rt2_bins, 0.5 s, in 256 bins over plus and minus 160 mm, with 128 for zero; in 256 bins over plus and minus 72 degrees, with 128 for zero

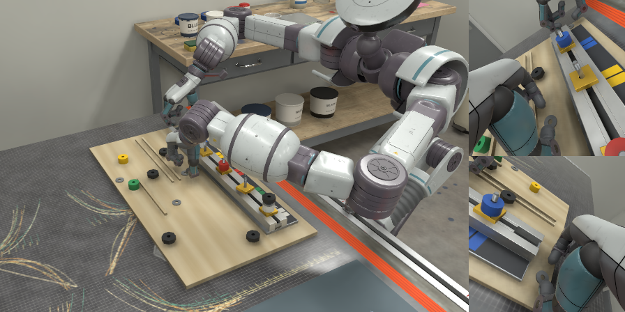R 656 -337 23, 4 -1 -100, 100 0 4, 18, tips 25 31 133, 25 85 135, 9 54 93. L 778 -71 23, 1 -5 -100, -12 99 -5, 18, tips 24 -31 134, 25 -85 135, 9 -54 93. Base. Camera 1296 1041 806, -45 -73 -52, -85 52 1

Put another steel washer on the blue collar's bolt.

0 128 128 118 128 128 127 236 127 132 128 128 121 127 128 128 128 128 128 118 128 128 128 236 128 124 127 129 134 128 128 128 128 128 128 128
